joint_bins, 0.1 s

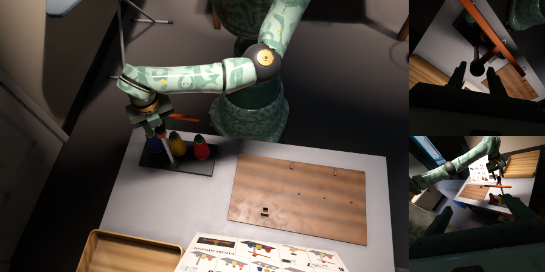R joints 60 47 -37 119 -92 74 -30, 401 -73 516, 7 91 -40, 96 -18 -23, 110. L joints 69 31 -58 67 106 -123 149, 562 275 269, -1 1 -100, -98 21 1, 44. Torso joints 464. Base. Camera 639 762 1020, -19 -45 -87, -83 55 -10

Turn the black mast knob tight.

128 128 128 128 128 128 128 255 128 128 128 128 128 128 127 42 128 128 128 128
